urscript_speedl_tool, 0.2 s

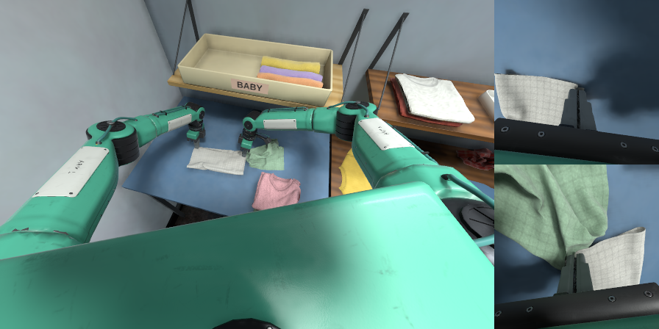R -14 721 478, -19 97 -17, -20 -21 -96, 2. L -272 726 534, -17 97 -20, 19 23 95, 1. Base. Camera 746, 0 87 50, 100 0 0

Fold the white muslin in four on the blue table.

speedl(in_tool([-0.004, -0.003, -0.006, 0.00, 0.00, 0.00]), a=5) # right
rq_move(214) # right
speedl(in_tool([0.001, 0.002, -0.004, 0.00, 0.00, 0.00]), a=5) # left
rq_move(213) # left
set_base([0.000, 0.000, 0.00])
